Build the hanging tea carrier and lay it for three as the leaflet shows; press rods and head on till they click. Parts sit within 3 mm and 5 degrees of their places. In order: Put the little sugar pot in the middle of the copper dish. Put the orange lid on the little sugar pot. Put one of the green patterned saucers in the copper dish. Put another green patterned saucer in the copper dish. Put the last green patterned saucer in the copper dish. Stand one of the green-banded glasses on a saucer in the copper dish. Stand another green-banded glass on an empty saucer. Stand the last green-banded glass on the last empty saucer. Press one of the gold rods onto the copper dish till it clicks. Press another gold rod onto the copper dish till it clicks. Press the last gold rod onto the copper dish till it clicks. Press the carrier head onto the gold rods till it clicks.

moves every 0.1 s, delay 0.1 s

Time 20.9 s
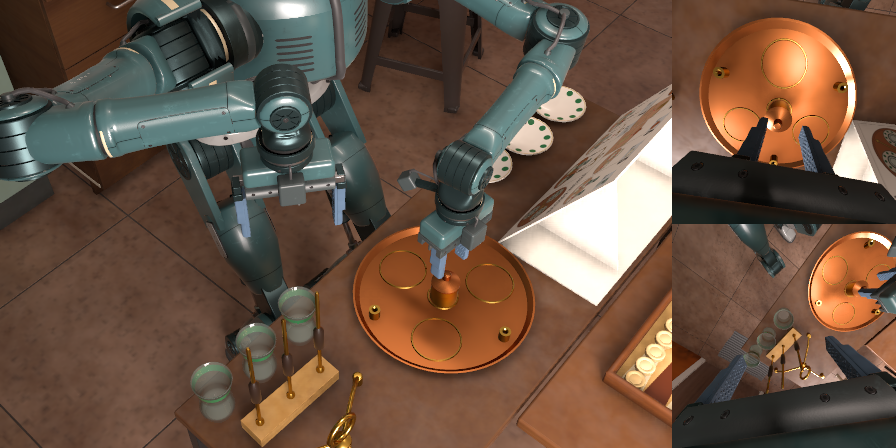C549 R481710432500600500598500518110e407663426 L540756453500600500573500569049e580697516

L514499543500482500540
L514501545500481500540
L514503545501480500534
L514504545501480500500
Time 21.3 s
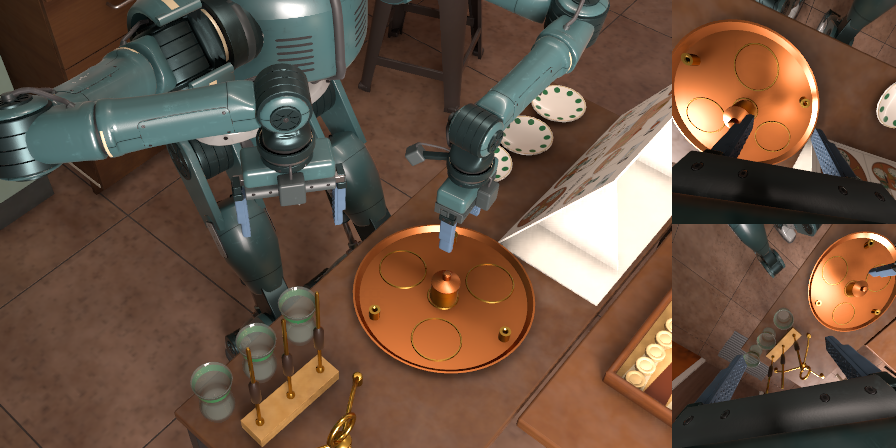C549 R481710432500600500598500518110e407663426 L545756470500600499552501585085e591697531

L514505545501481500500e516500542
L514506545500481500500e513497543
L514507544500481500500e510500545
L514509544501481500500
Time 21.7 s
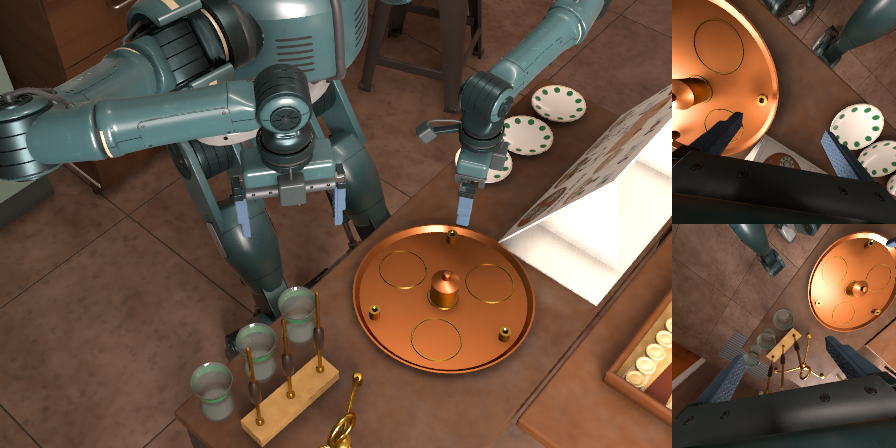C549 R481710432500600500598500518110e407663426 L552758492500600499522501598110e599697554

L514511543501481500500
L513512543501481500500
L513512541500482499500
L512513537500485499500
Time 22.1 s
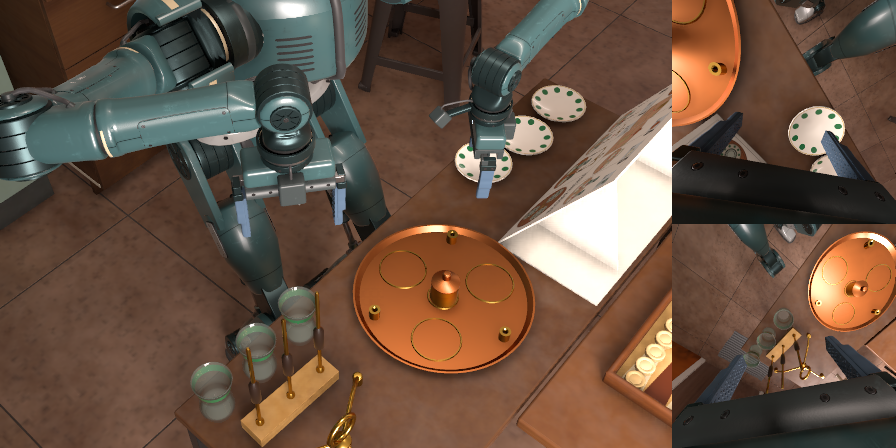C549 R481710432500600500598500518110e407663426 L557762509500600500496500600110e600698570

L509512530501491500500
L507510522
L504507513
L502503507
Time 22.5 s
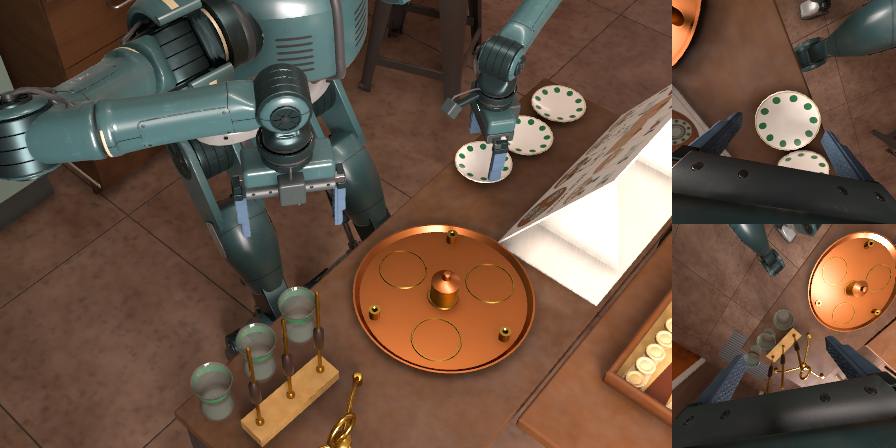C549 R481710432500600500598500518110e407663426 L562767522500600500482500598110e597698587

L501501502
hold
hold
L500500500
hold
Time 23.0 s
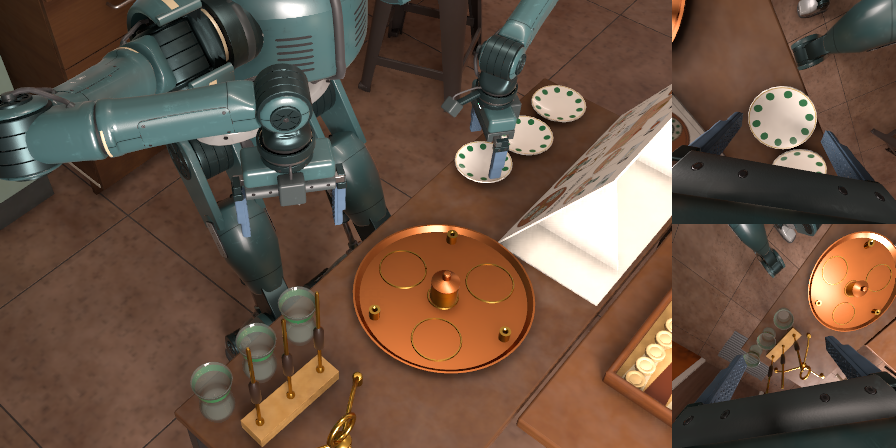C549 R481710432500600500598500518110e407663426 L562768524500600500482500598110e597698589

hold
L500504499
L501509498499500500500
L501512499
L500513500
L500512500
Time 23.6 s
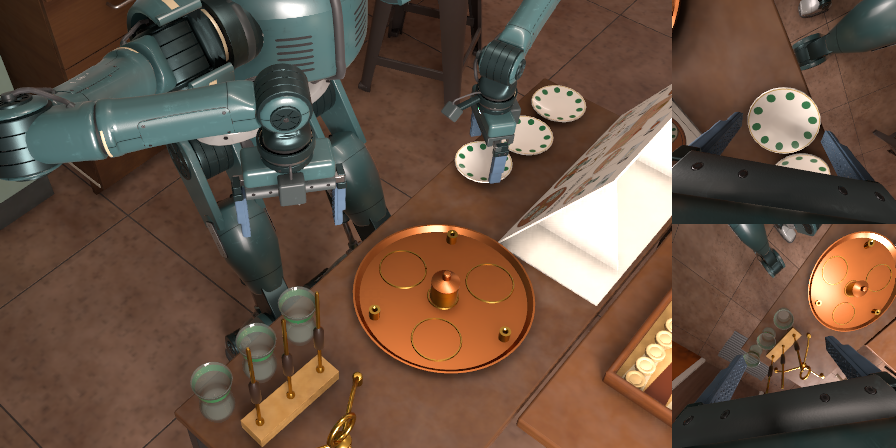C549 R481710432500600500598500518110e407663426 L563771523500600500482500598110e597700588

L500510500
L500505500
hold
L500500500
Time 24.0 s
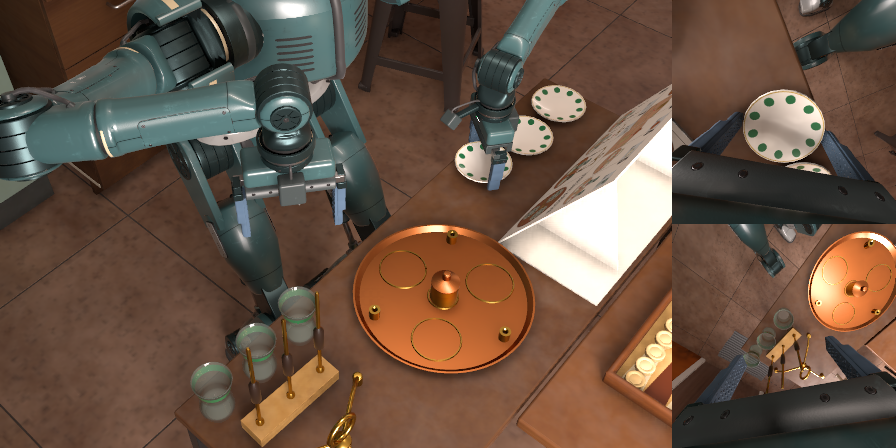C549 R481710432500600500598500518110e407663426 L563775523500600500482500598110e597701588

L500500500500500500491
hold
hold
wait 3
L500492500
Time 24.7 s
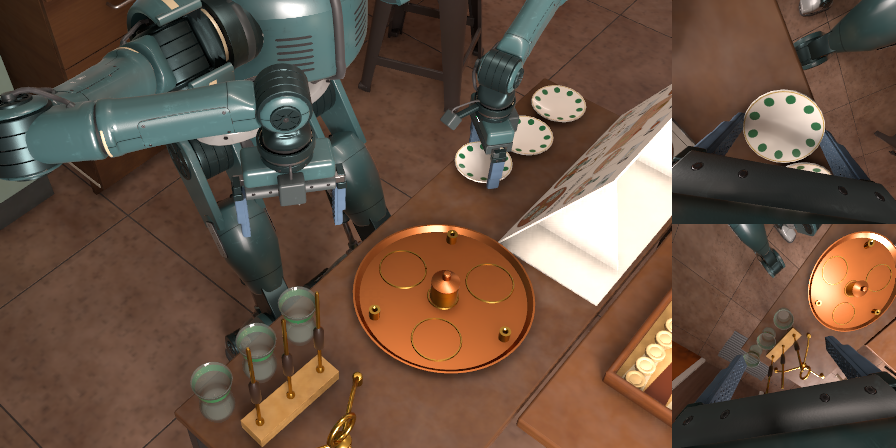C549 R481710432500600500598500518110e407663426 L563775523500600500482500598102e597701588

L499484498
L493482491
L488484482e506497474
L485480471
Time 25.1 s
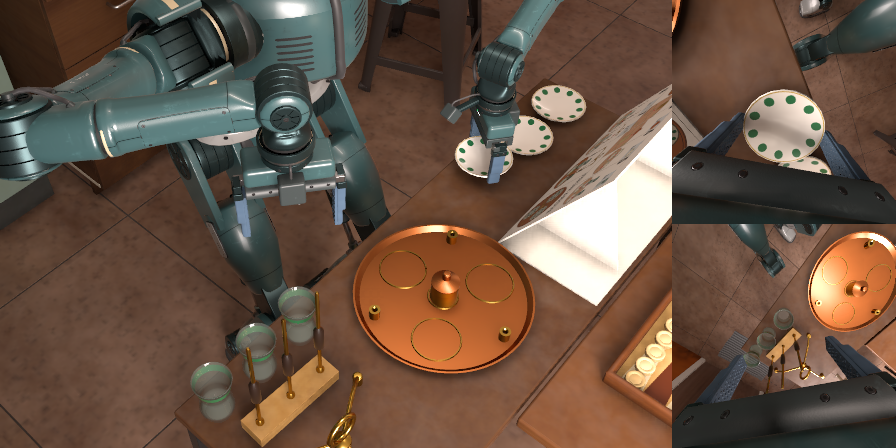C549 R481710432500600500598500518110e407663426 L561770522500600499482501598102e597700586

L485474463
L487470458
L491470456
L494473454
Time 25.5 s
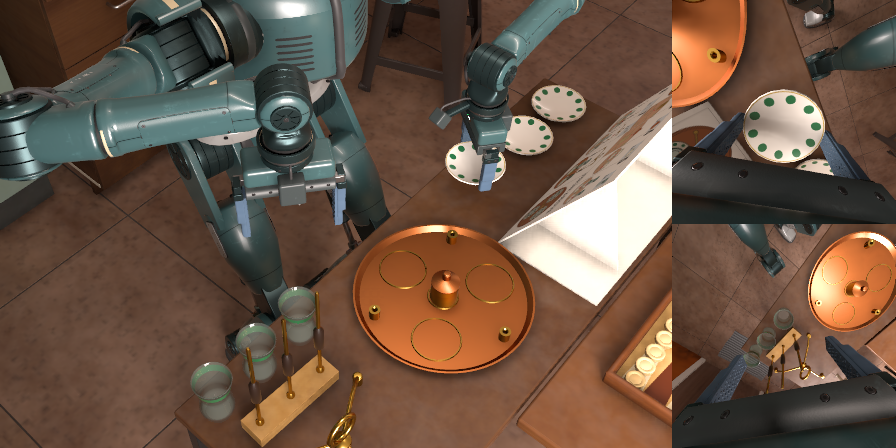C549 R481710432500600500598500518110e407663426 L555760507500600500482500598102e600698567

L496476452
L498482450
L501490448
L504502448e487498461
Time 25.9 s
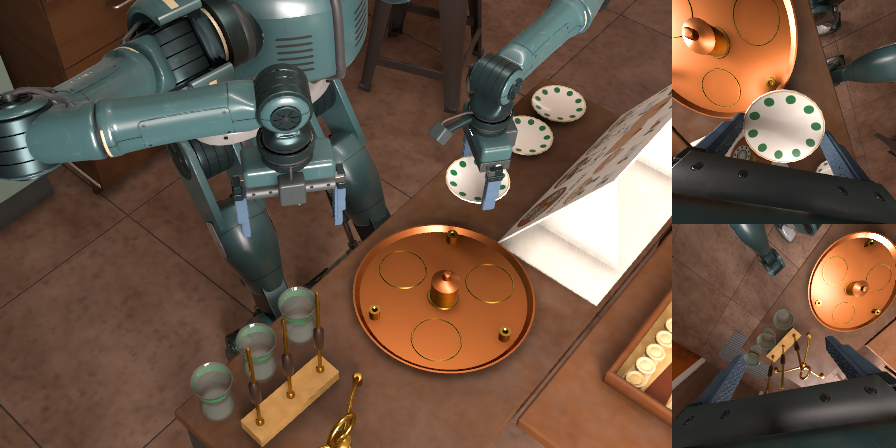C549 R481710432500600500598500518110e407663426 L553749484500600500482500598102e596695542

L506513451
L508525457
L509532464
L508532474
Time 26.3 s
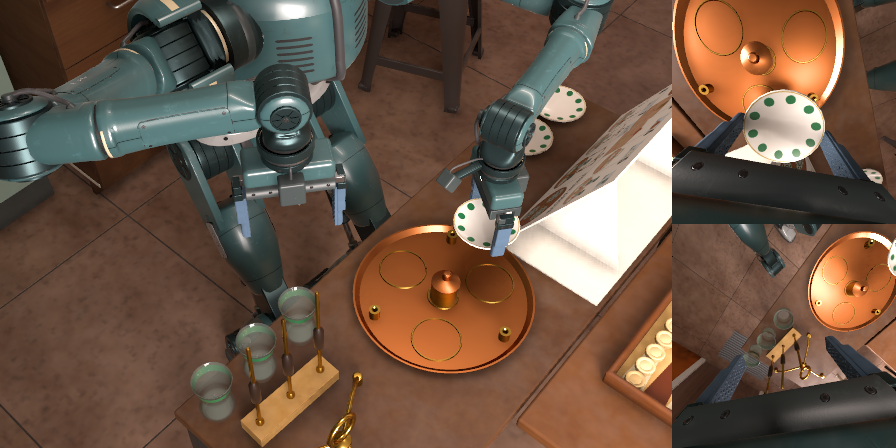C549 R481710432500600500598500518110e407663426 L556756463500600500482500598102e589698529

L507526483
L505518491
L503510496
L501505498
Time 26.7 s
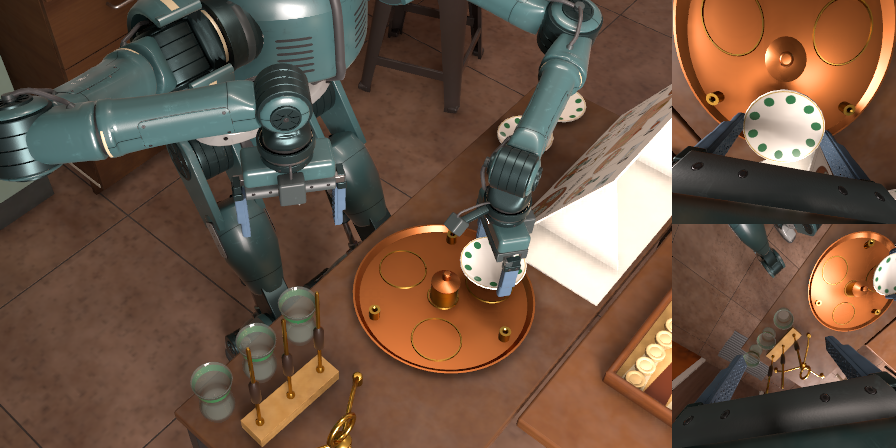C549 R481710432500600500598500518110e407663426 L558765456500600500482500598102e587702525

L501504498
hold
hold
hold
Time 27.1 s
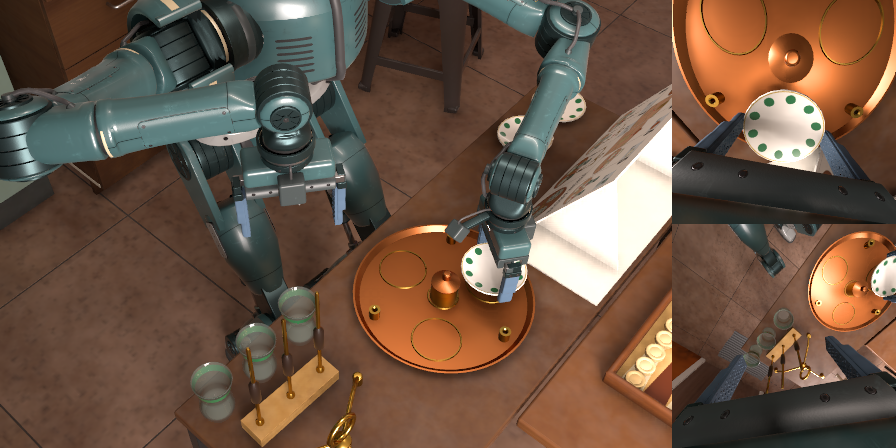C549 R481710432500600500598500518110e407663426 L558767456500600500482500598102e586703525

hold
hold
L499505501
L499511501501499500500
L499515501
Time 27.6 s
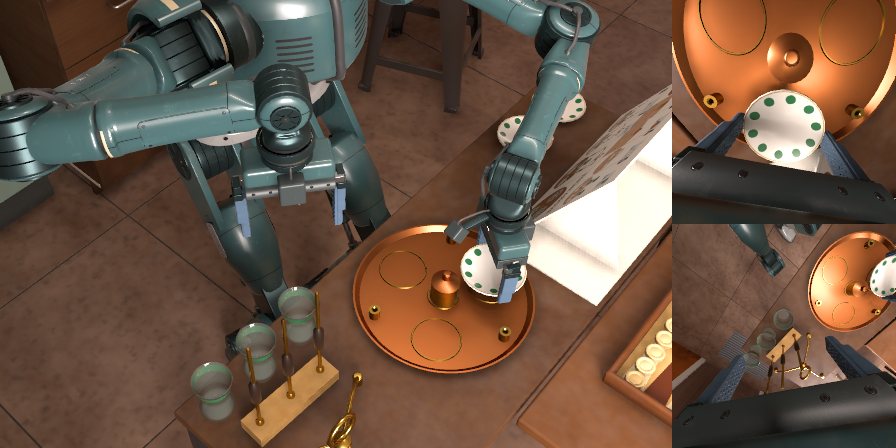C549 R481710432500600500598500518110e407663426 L558768456500600500482500598102e586703525

L500515500
L500512500
L500509500500500500508
hold
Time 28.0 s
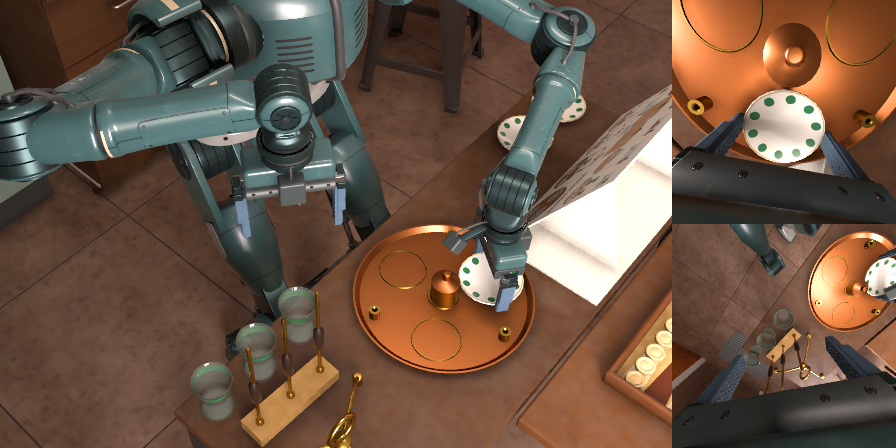C549 R481710432500600500598500518110e407663426 L558774456500600501481499598102e585706525

L500501500
hold
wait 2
L500490500
L500480500
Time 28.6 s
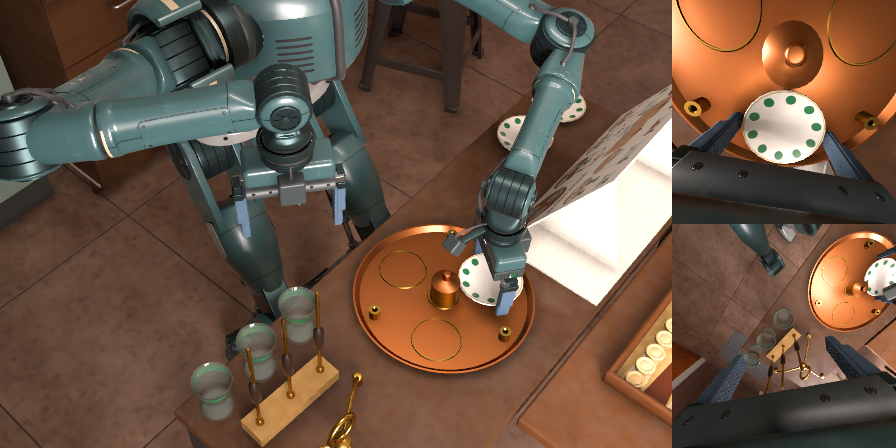C549 R481710432500600500598500518110e407663426 L558774456500600501481499598110e585706525

L499477502
L498481507500499500500
L498482518500498500500
L497483531500496500500
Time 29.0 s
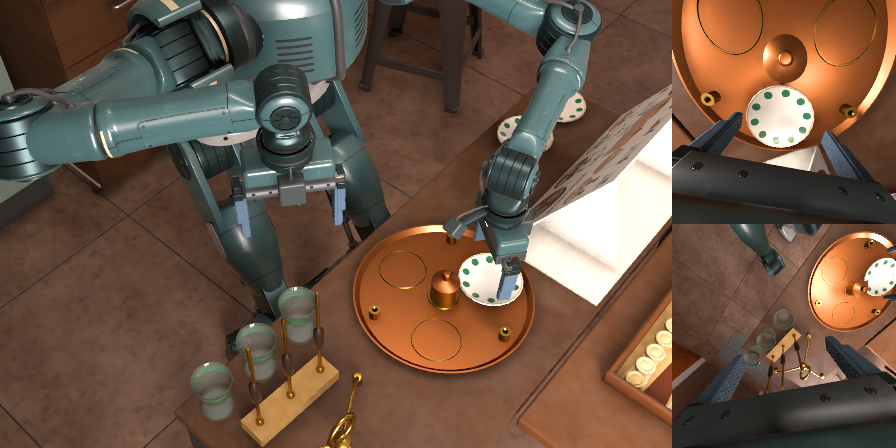C549 R481710432500600500598500518110e407663426 L558765458500600500480500598110e587702526

L500484542500495500500
L503487549500494500500
L507491552500494500500
L510495553501494500500
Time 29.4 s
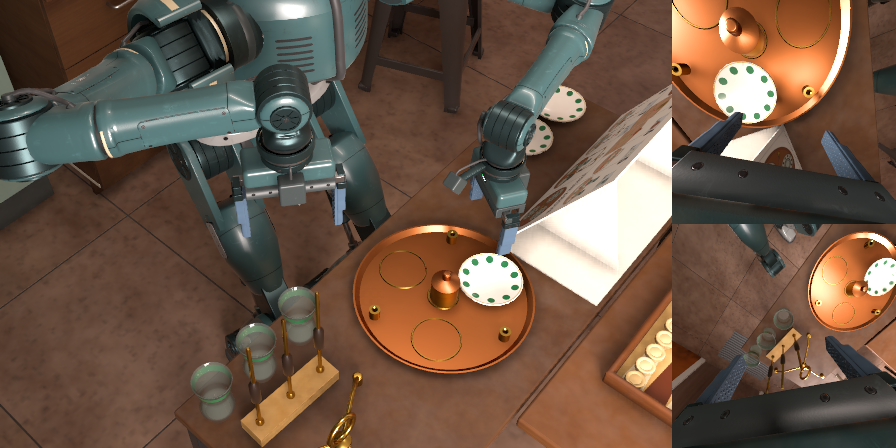C549 R481710432500600500598500518110e407663426 L558758480500600499472501596110e596699545

L512498553501494501500
L513500553501493501500
L515502552501493500500
L518504551501494500500
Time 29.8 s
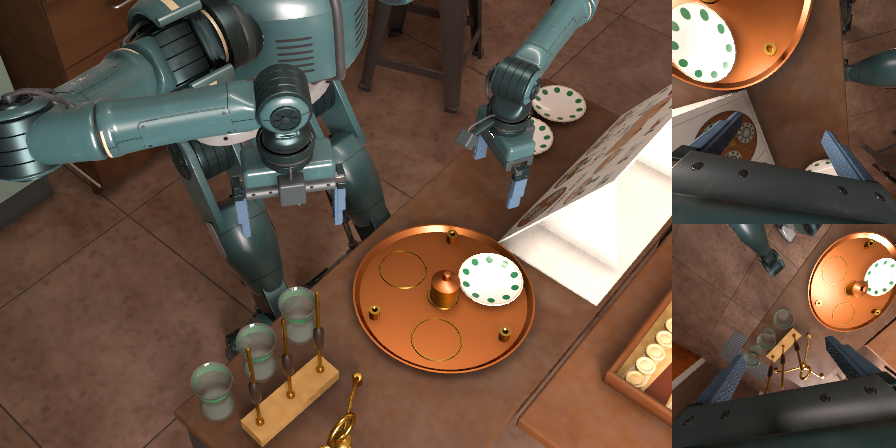C549 R481710432500600500598500518110e407663426 L564758503500600500462500593110e600697568

L520507550501494500500e494493559
L520509549500494500500e489490561
L521510548500494500500
L522512546501494500500
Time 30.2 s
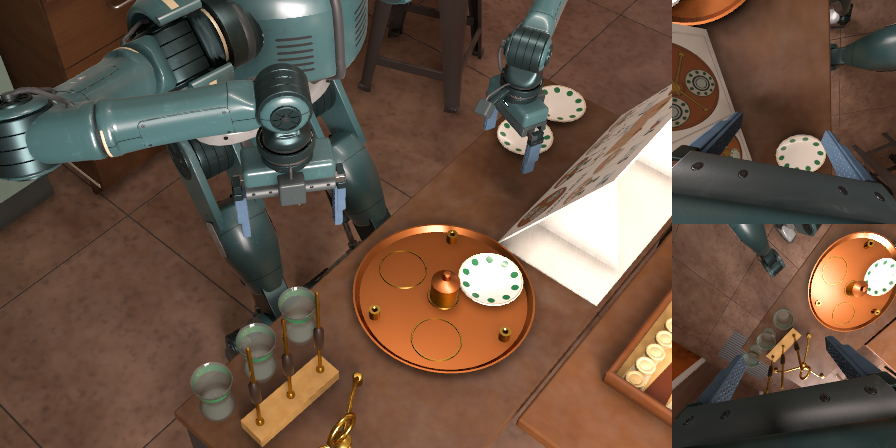C549 R481710432500600500598500518110e407663426 L572761521500600499455501589110e597695588

L522513541501495500500
L520512535
L516510525500499500500
L511507516
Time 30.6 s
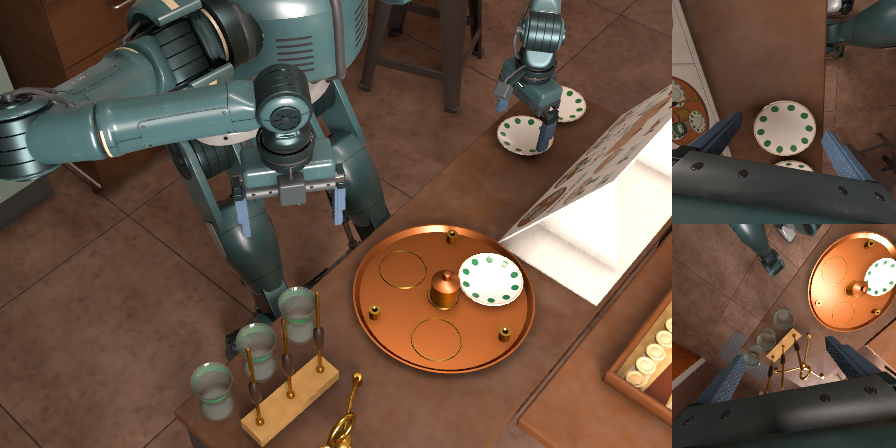C549 R481710432500600500598500518110e407663426 L581766538500600500450500587110e588692609

L507504509
L504502505
hold
L500501500
